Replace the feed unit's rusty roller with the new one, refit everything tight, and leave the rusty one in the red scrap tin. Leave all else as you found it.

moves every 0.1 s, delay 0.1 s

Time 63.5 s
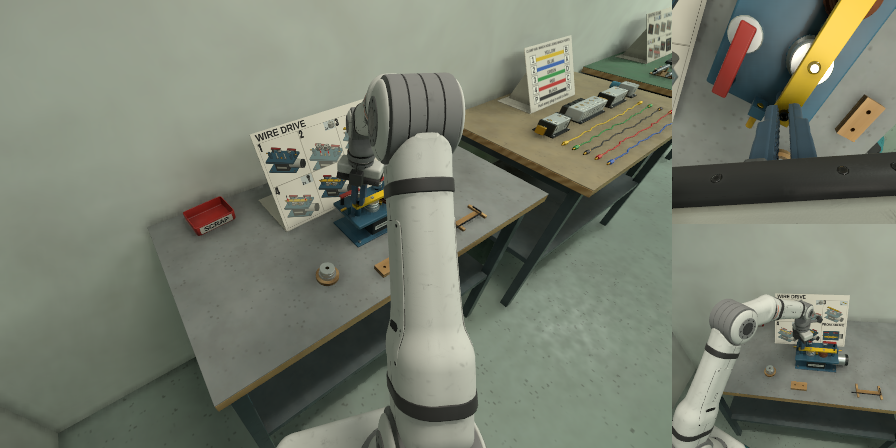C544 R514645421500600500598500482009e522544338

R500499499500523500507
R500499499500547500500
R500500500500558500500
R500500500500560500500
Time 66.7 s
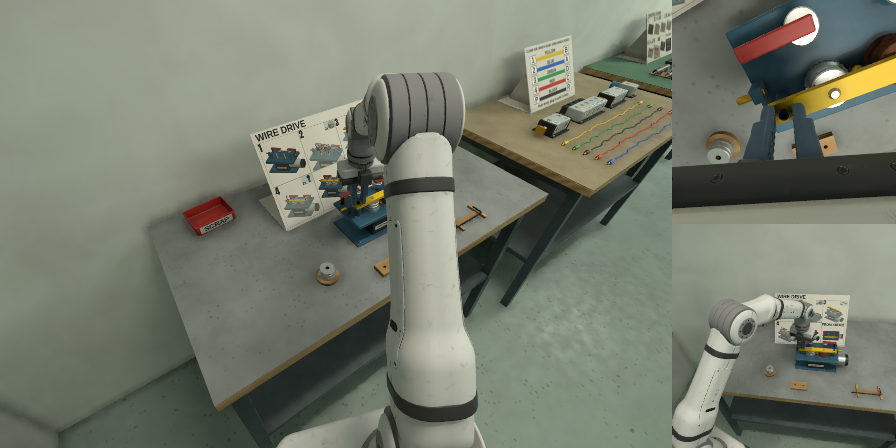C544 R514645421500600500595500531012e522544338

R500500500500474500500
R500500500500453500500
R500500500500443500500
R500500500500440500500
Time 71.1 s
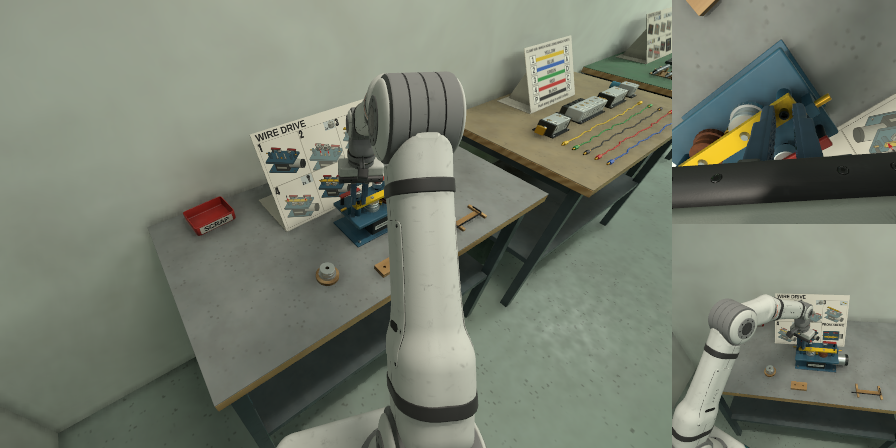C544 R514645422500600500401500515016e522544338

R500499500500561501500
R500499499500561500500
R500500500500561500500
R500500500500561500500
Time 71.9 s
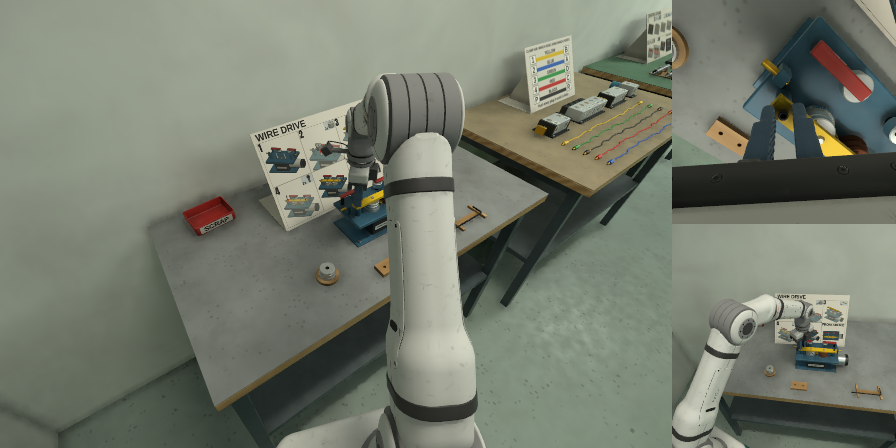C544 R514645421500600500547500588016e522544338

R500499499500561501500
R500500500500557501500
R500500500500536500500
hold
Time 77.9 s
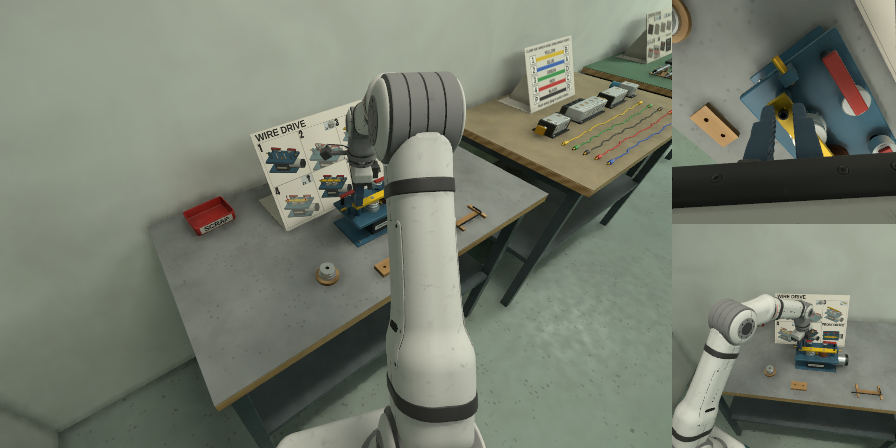C544 R514645421500600500516500599016e522543338

R500500500500561501500
R500499500500561500500
R500500500500557500500
R500500500500536500500
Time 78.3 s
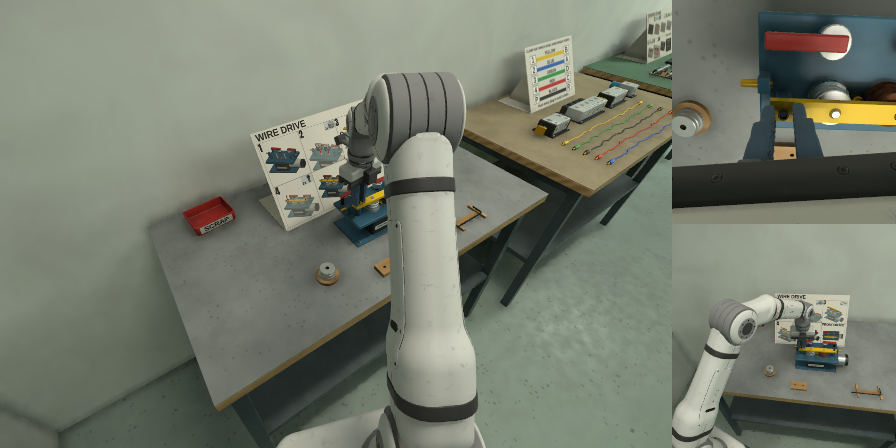C544 R514645421500600500587500550016e522544338

R500500500500513500500
hold
hold
R500500499500499500484
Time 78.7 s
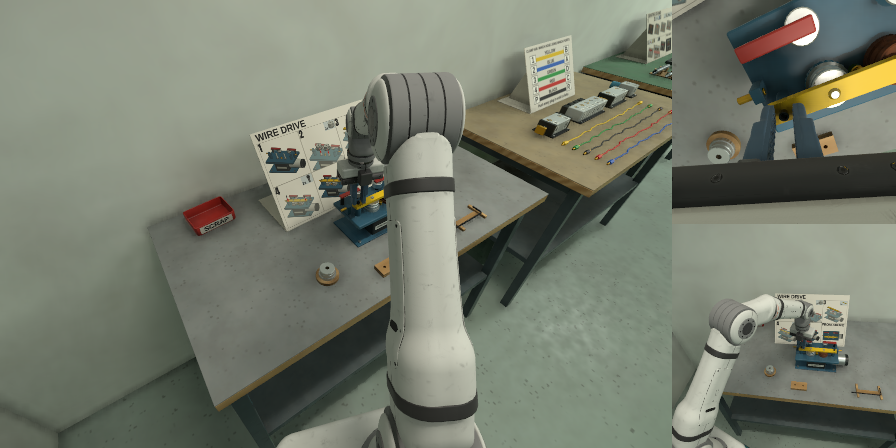C544 R514645422500600500595500530016e522544338

R500500499500494500500
R500499500500474500500
R500499500500454500500
R500499500500443500500
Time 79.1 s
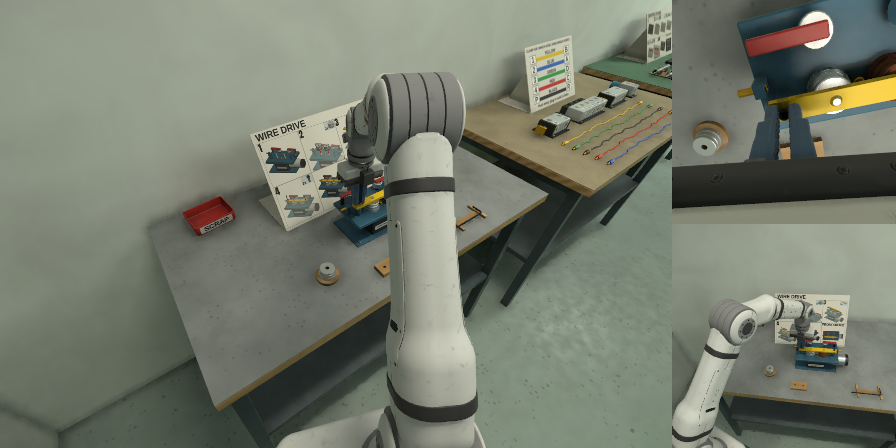C544 R514645421500600500579500562008e522544338

R500499500500440500500
R500499500500439500500
R500499500500439500500
R500499500500439500500
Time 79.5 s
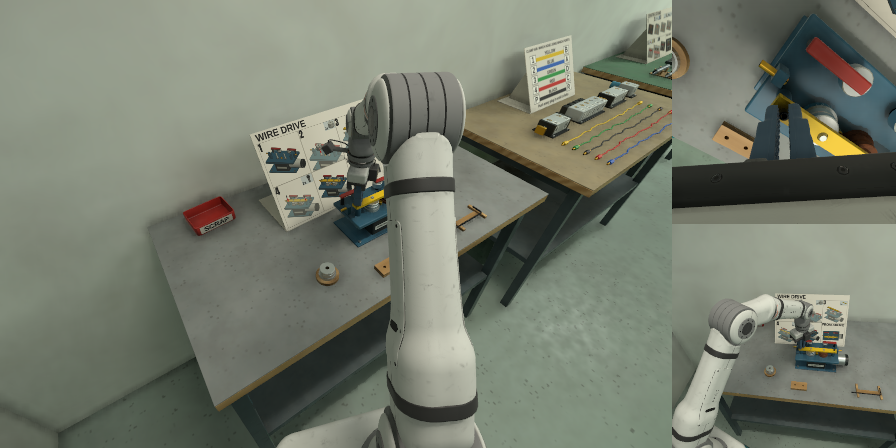C544 R514645421500600500490500600008e522543338

R500499500500439500500
R500499500500439499500
R500499501500439499500
R500499501500439500500
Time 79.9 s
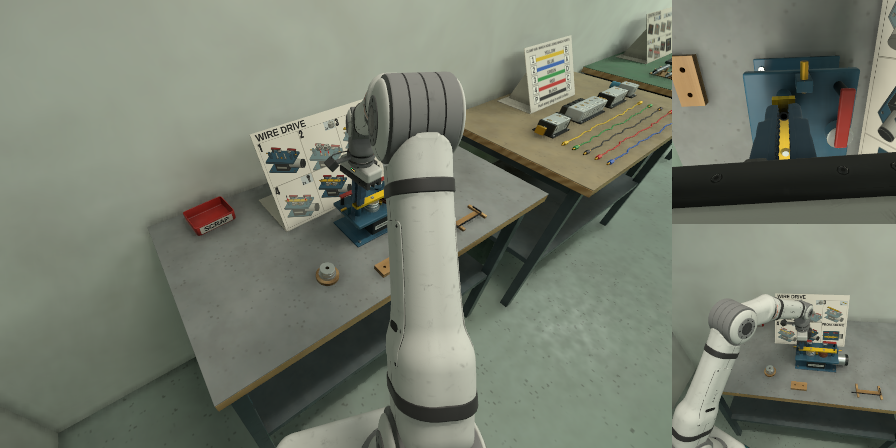C544 R514645421500600500416500554008e522543338

R500499501500439500500
R500499501500439500500
R500499501500439500500
R500499501501439500500
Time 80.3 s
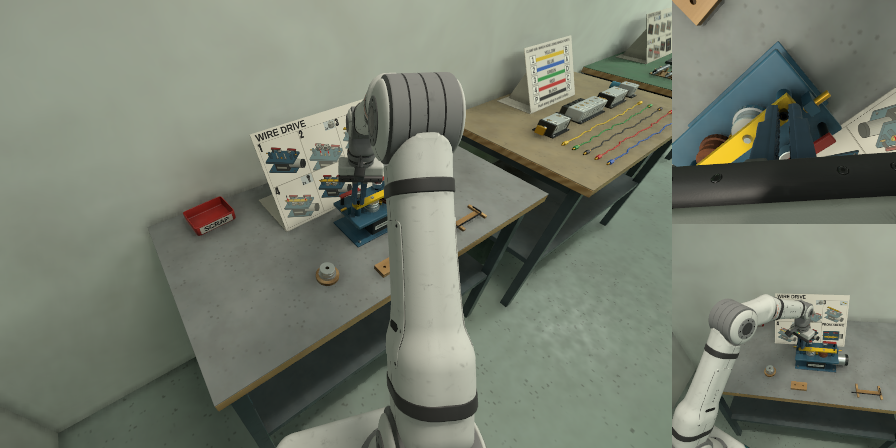C544 R514645421500600499402500479008e523544338

R500499501501439500500
R500499501501439500500
R500499501500439499500
R500499501500439499500
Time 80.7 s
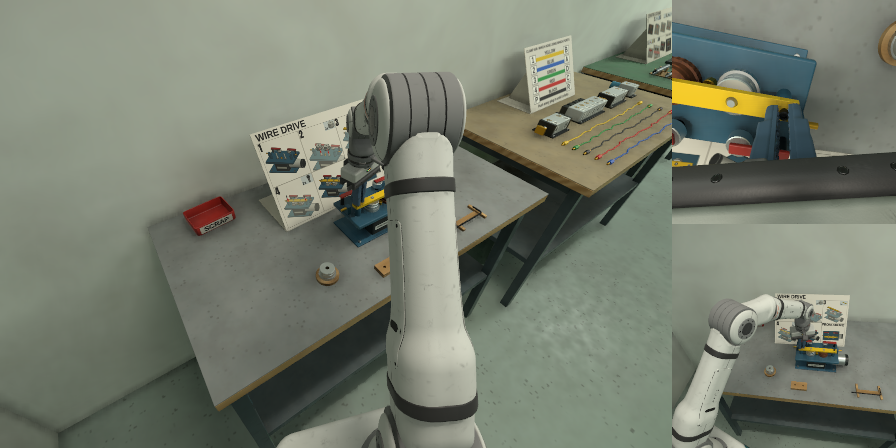C544 R514645421500600499456500410008e522544338

R500499501501439500500
R500499501501439500500
R500499500500439500500
R500499500500439500500
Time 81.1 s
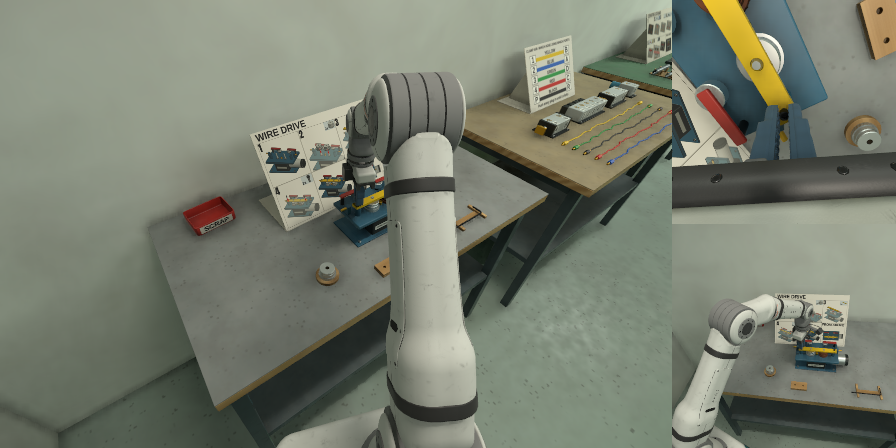C544 R514645421500600500543500410008e523544338

R500499500500439500500
R500499500500439500500
R500499500500443500500
R500499500500464500500
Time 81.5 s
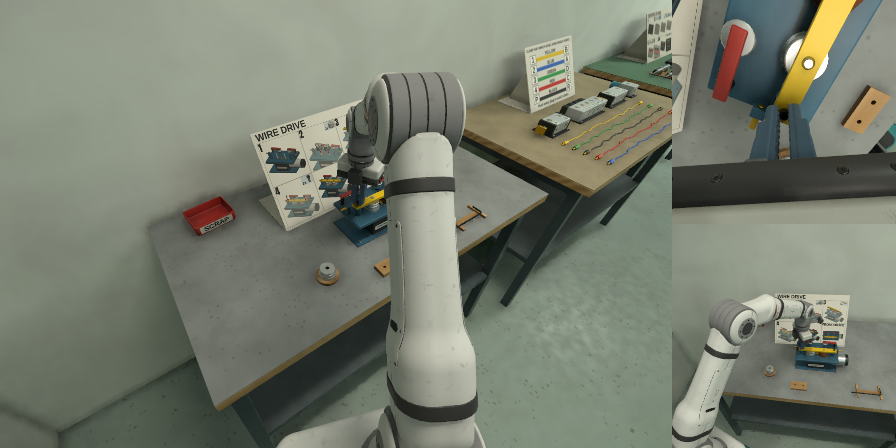C544 R514644421500600500598500482008e523544338

R500499500501491500514
R500499500501522500507
R500499500500545500500
R500500500500556500500
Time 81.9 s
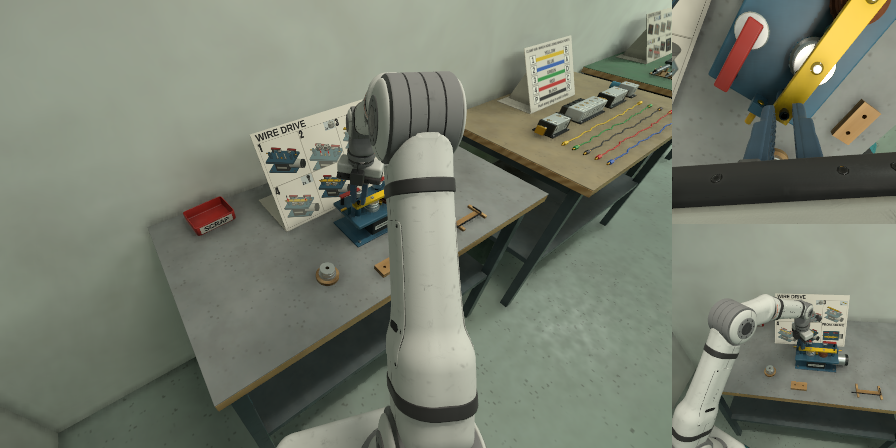C544 R514644421500600500589500455019e523543338

R500500500500558500500
R500500499500559501500
R500500499500559501500
R500500500500558500500
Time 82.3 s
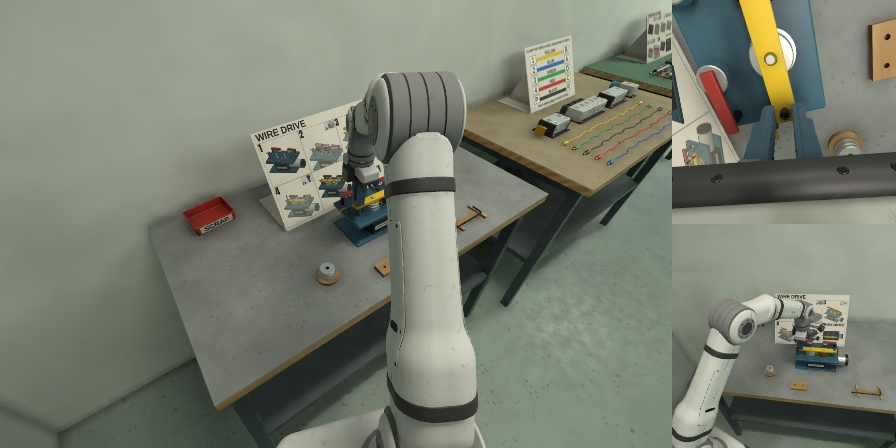C544 R514644421500600500513500401015e523543338

R500499500500558500500
R500500500500559500500
R500500500500559501500
R500500500500558501500
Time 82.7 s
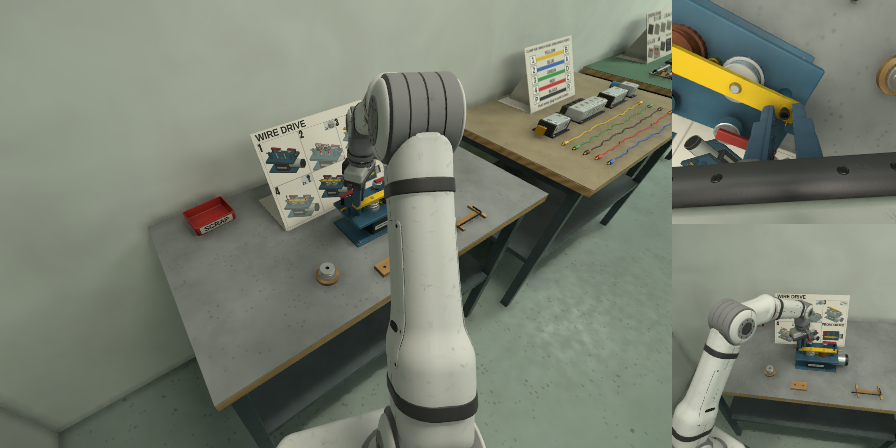C544 R514644421500600500442500419015e522543338

R500499500500558500500
R500499499500559500500
R500500500500559501500
R500500500500558501500
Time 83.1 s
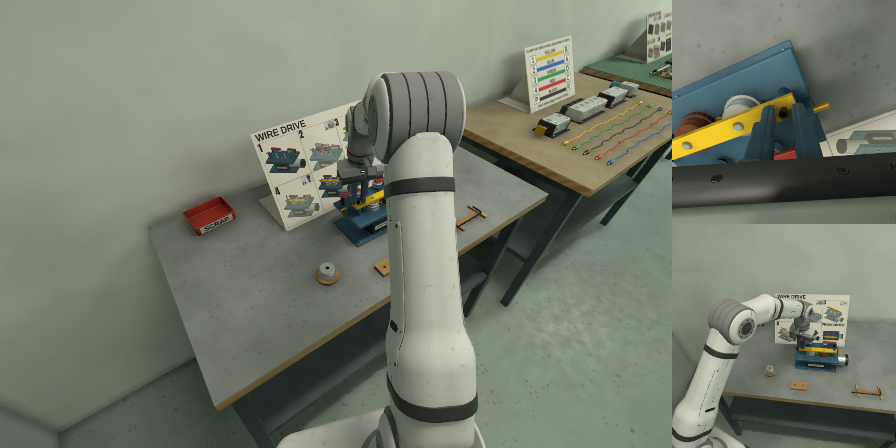C544 R514644421500600500400500492015e523543338

R500500500500558500500
R500500499500559500500
R500500500500559501500
R500499500500558501500
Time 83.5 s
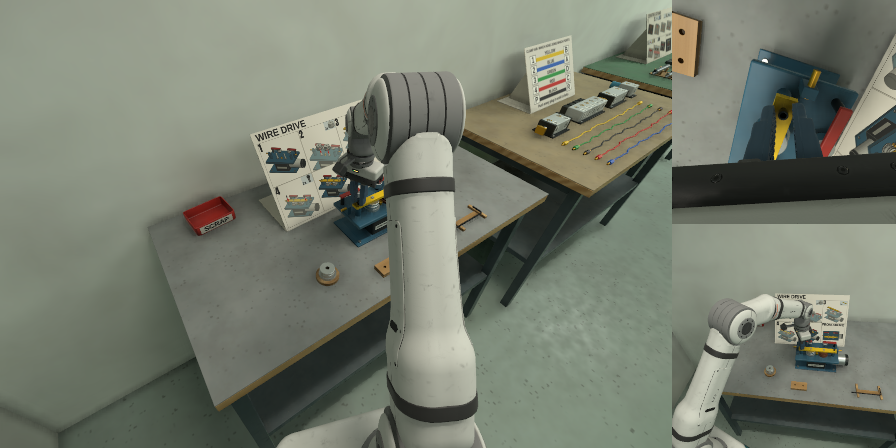C544 R514644421500600500429500570015e522543338

R500500500500558500500
R500500500500559500500
R500500500500559500500
R500499500500558501500
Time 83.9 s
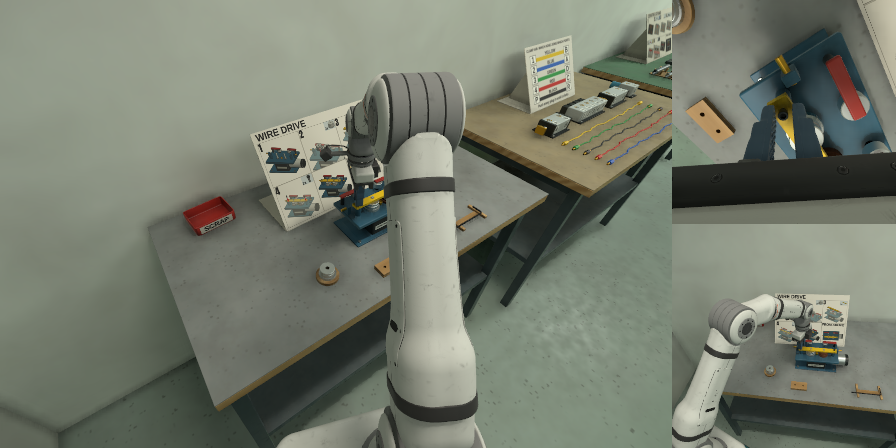C544 R514644421500600500507500600015e522544338

R500500500500554500500
R500500499500535500500
hold
R500499500501502500500
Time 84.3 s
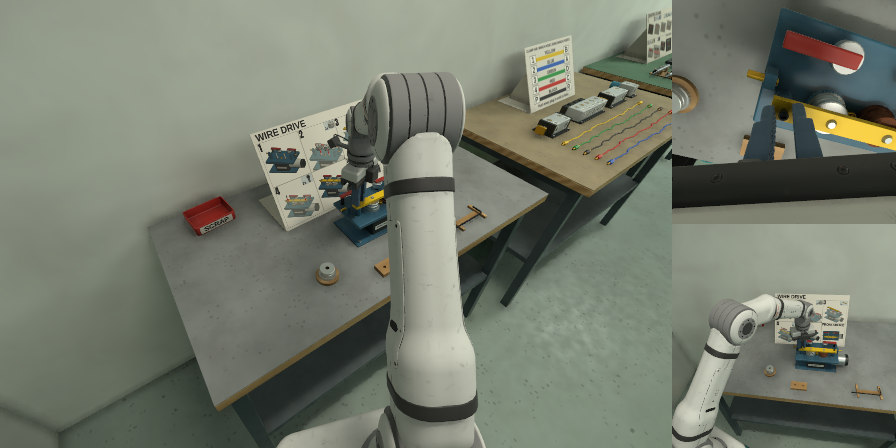C544 R514644421500600500556500583015e522544338

hold
hold
R500500500500499500485
R500500500500494500500
R500500499500476500500
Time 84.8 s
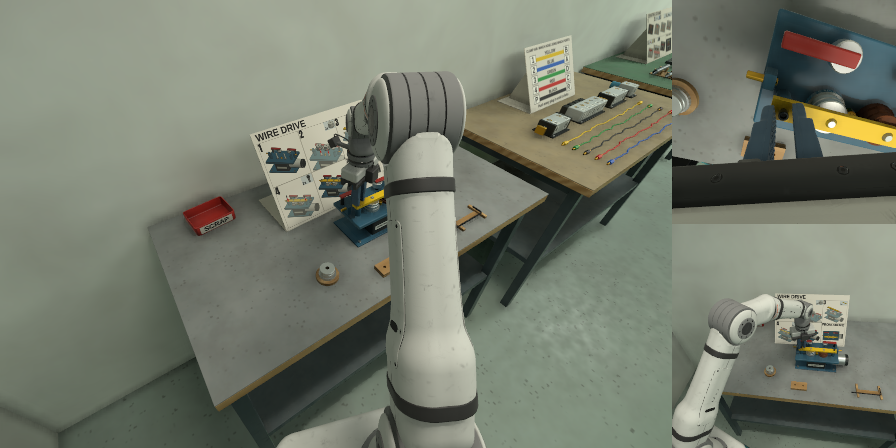C544 R514644422500600500555500583014e522543338

R500500500500456500500
R501500500500446500500
R501500500500444499500
R501500500500443499500
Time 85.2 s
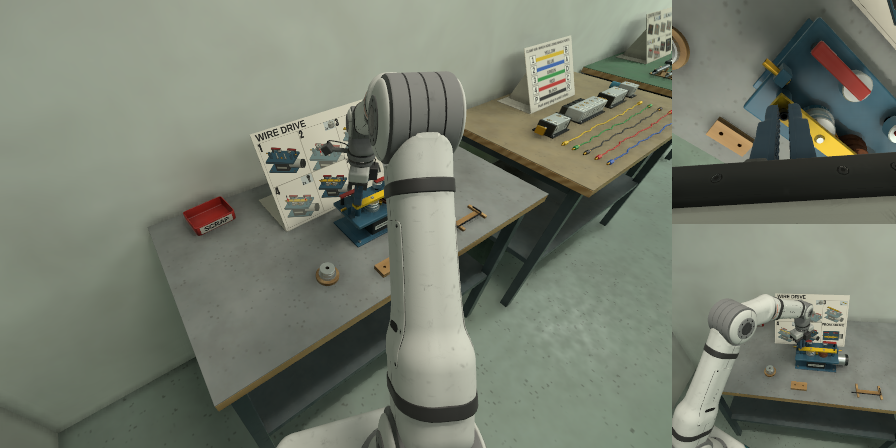C544 R514644421500600500495500600008e523543338

R501500501500442499500
R501500501500442500500
R501500501500443500500
R500500501500443499500
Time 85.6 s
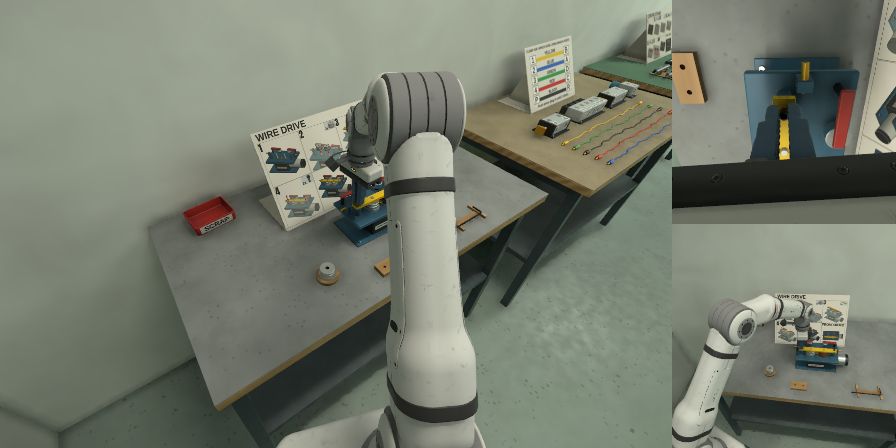C544 R514644421500600500422500562008e523543338

R500500501501443499500
R500500501501442500500
R500500501500442500500
R500500501500443500500
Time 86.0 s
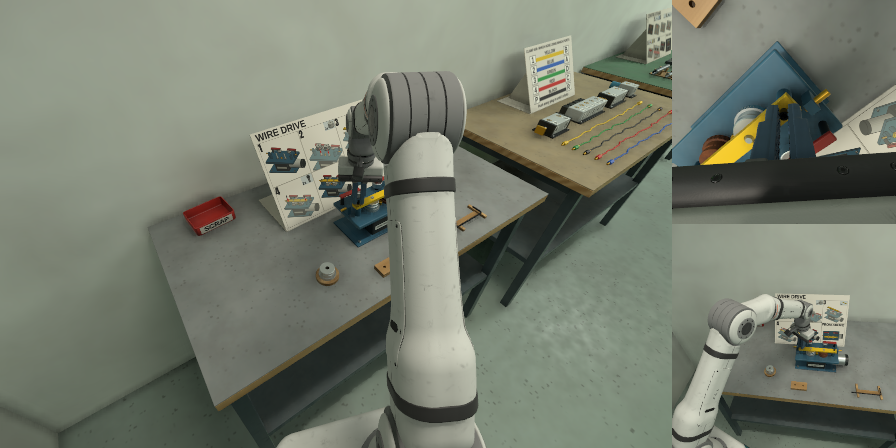C544 R514644421500600500402500482008e523543338

R500500501500443500500
R499500501501443500500
R499500501501442500500
R499500501501442500500
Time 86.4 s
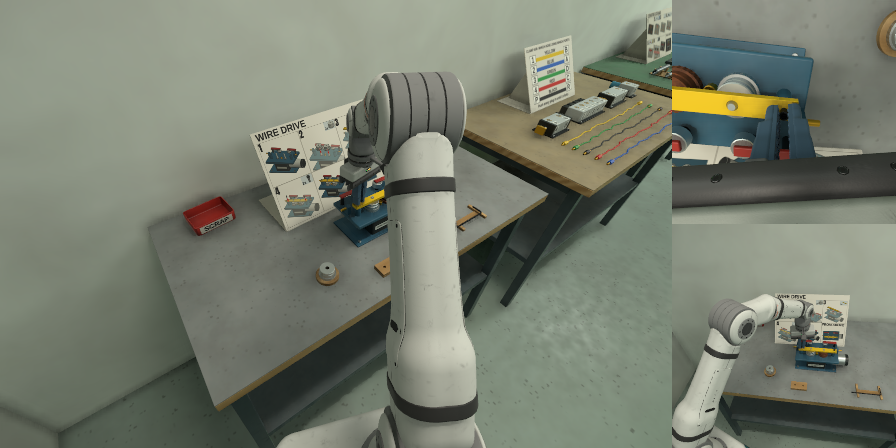C544 R514644421500600500448500415008e523543338

R499500501500443500500
R499500501500443500500
R499500500501442500500
R499500500501442500500
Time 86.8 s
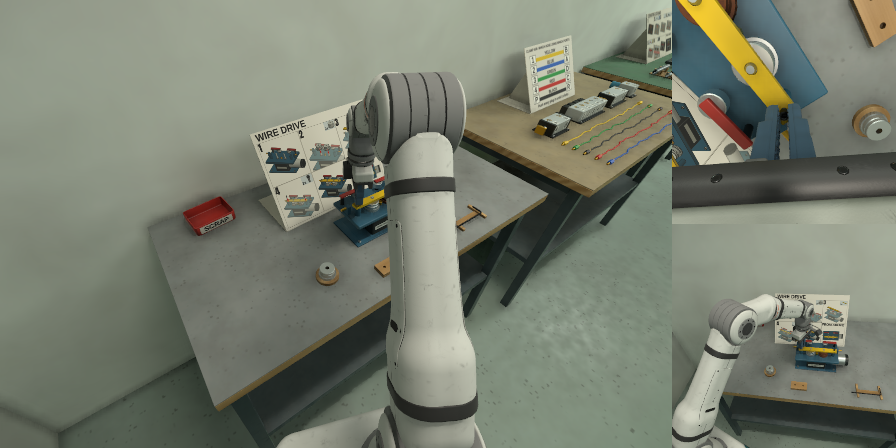C544 R514644421500600500529500404008e523543338

R499500500500443500500
R500500500500443499500
R500500500500447500500
R500500500500466500500
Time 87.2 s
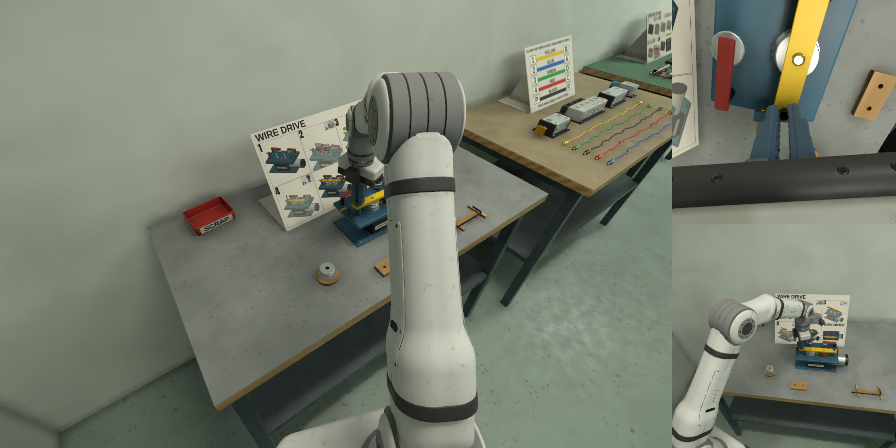C544 R514644421500600500591500458008e523543338

R500500500500487500500
hold
hold
R500500500500500500514
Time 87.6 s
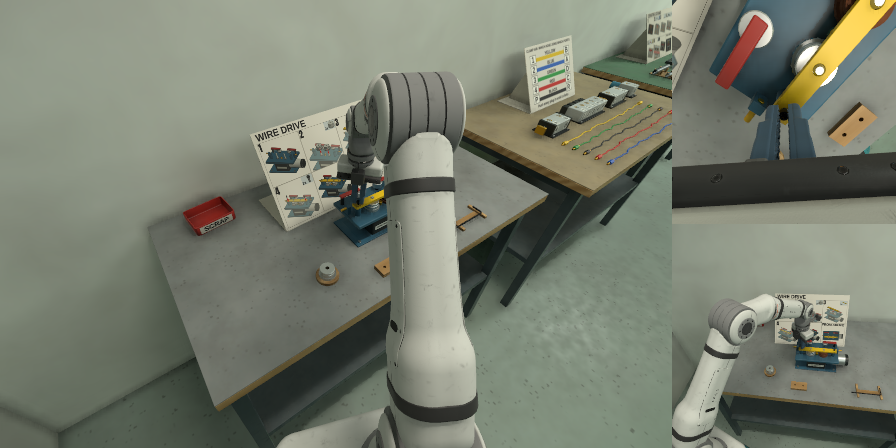C544 R514644421500600500597500478008e522543338

R500500500500500500510
hold
hold
R500499499
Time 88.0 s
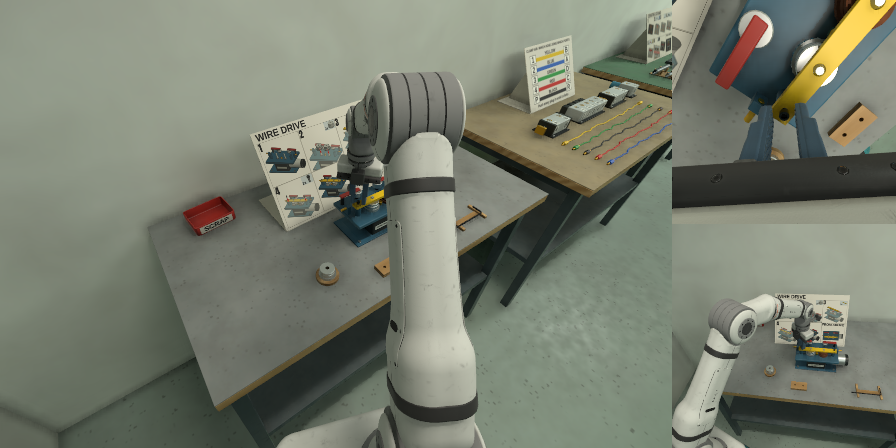C544 R514644421500600500597500478018e522543338

R500492499
R501486500500501500516
R504484503500506500500
R510487506500512500500
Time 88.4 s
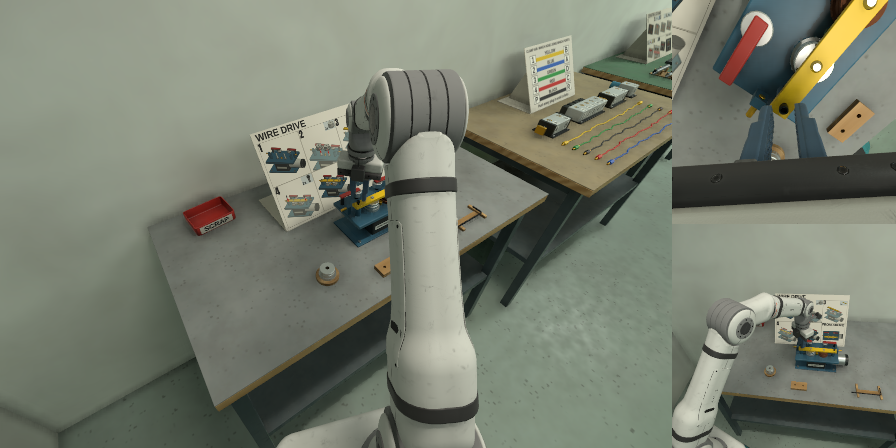C544 R515639422500600500596500472033e523542337

R518491513500522500500
R525494517500531500500
R529496520500535500500
R528497518500534500500
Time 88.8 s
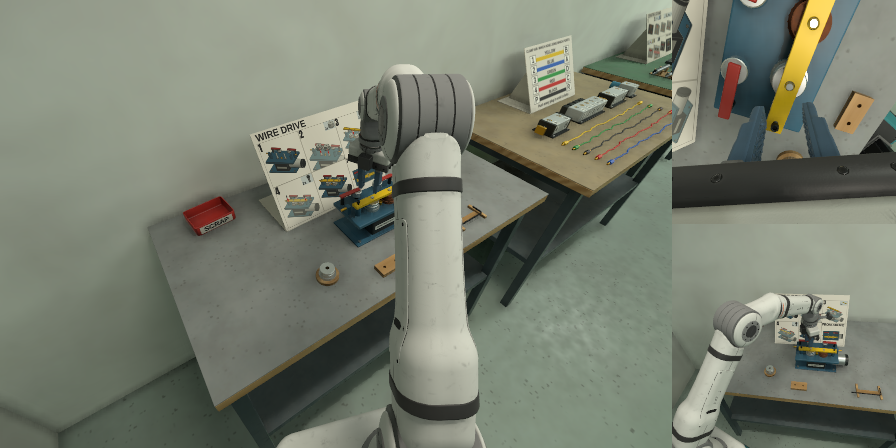C544 R524637429500600500578500438034e527546340

R521497514500527500500
R514498510500518500500
R507499505500509500500
hold
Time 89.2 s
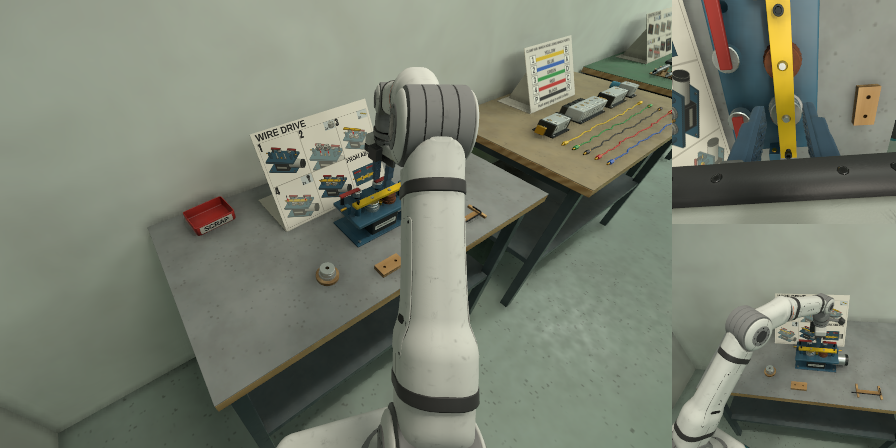C544 R531636433500600499557500418034e530549344

hold
hold
hold
R500506500
R500514500
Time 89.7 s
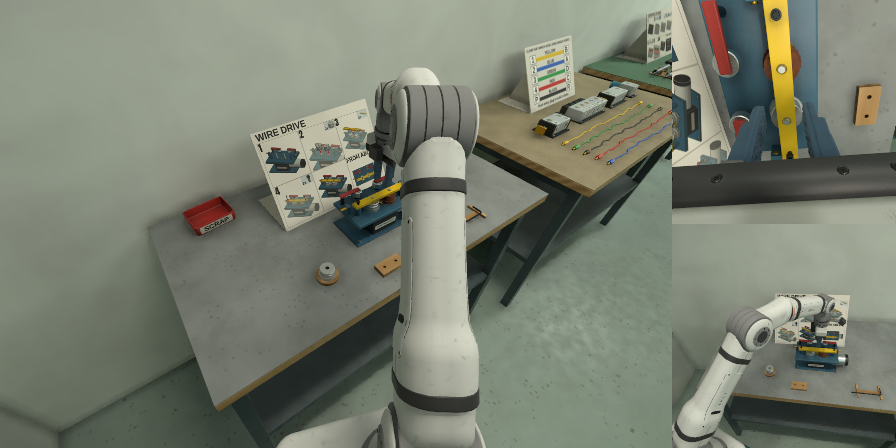C544 R531637433500600500557500418034e530549344

R500520500
R500521499501500500500
R500518499
R500514500
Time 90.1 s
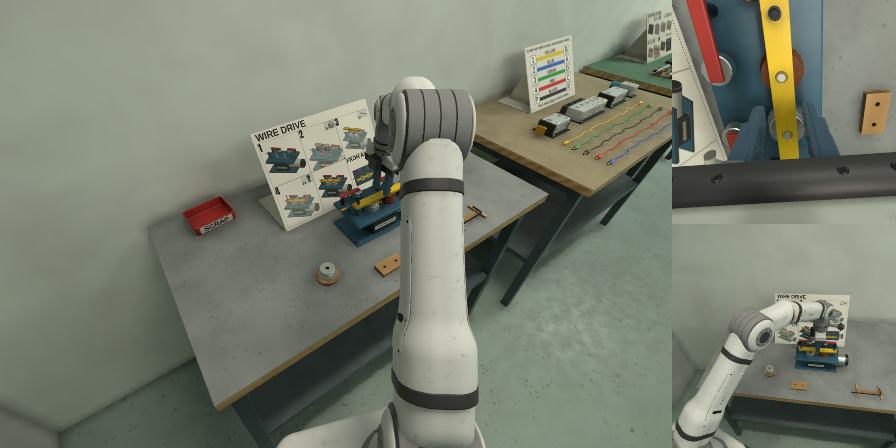C544 R531645433500600501557500418034e530551346

R500508500
hold
hold
R500499500500500500466
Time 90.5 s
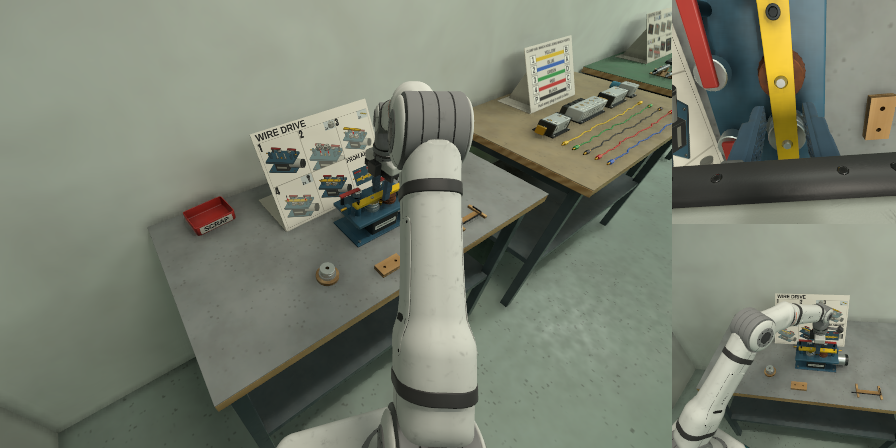C544 R531647433500600501557501418034e530552346

hold
hold
hold
hold
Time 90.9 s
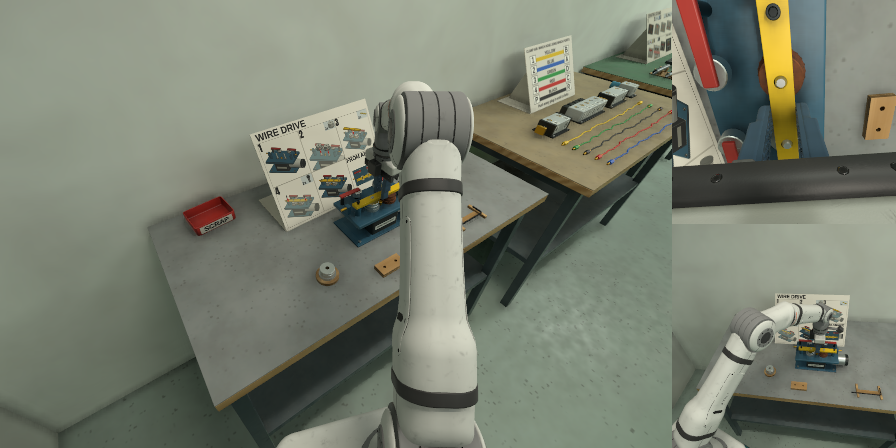C544 R531647433500600500557500418021e530552346

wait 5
R500494500
R500489500
R500486500
R500486499
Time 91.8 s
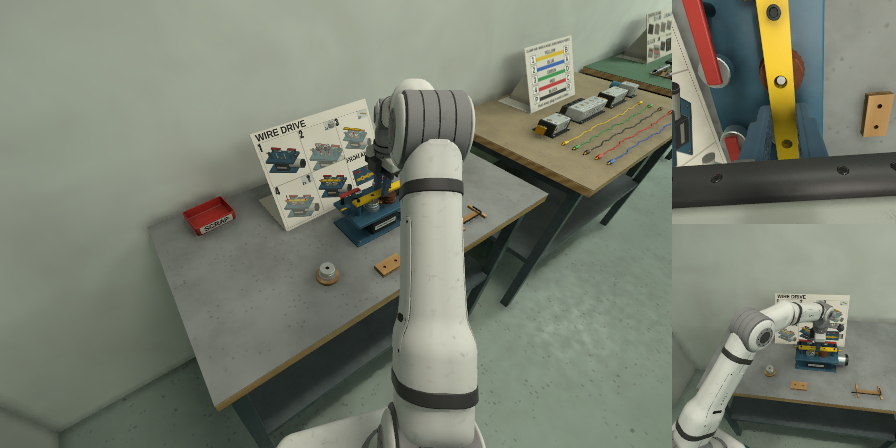C544 R531644433500600501557501418021e530551345

R501485495
R502485489
R503489477
R504496465
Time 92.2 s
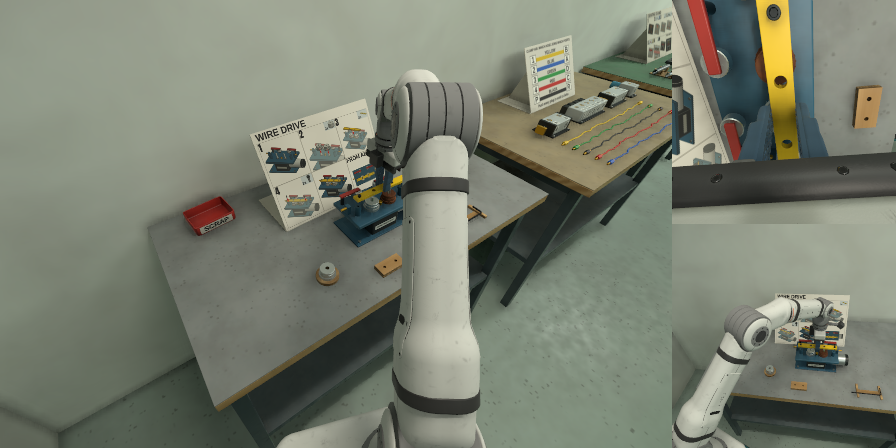C544 R532638426500600501557501418021e530545340

R504507455
R505518451
R505530454
R504537459
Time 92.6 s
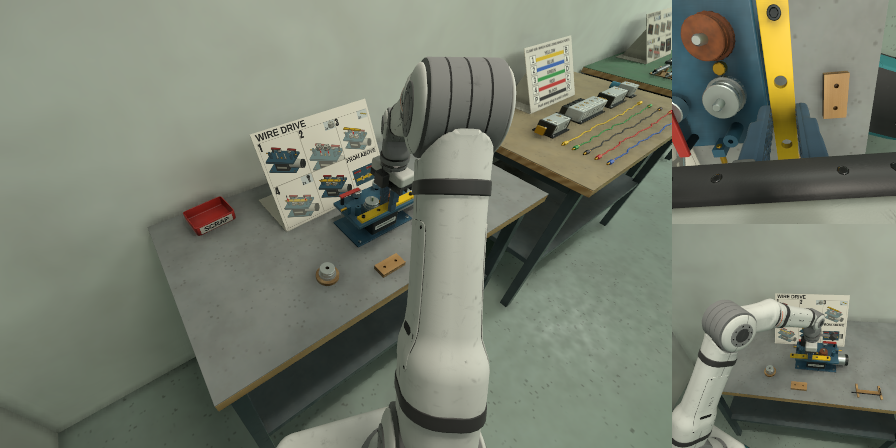C544 R534645409500600501557501418021e531536329

R504540462
R504538465
R504532471
R502525478
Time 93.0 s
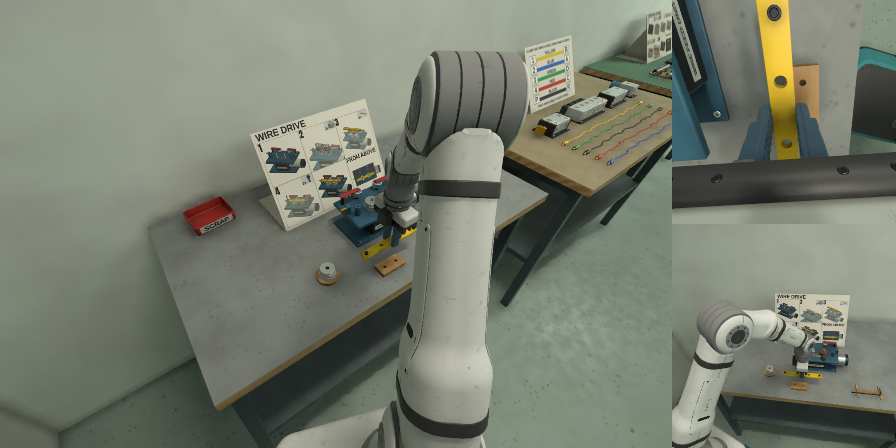C544 R536663393500600501557501418021e532536328

R501519487
R501515494
R500513498
R500512500
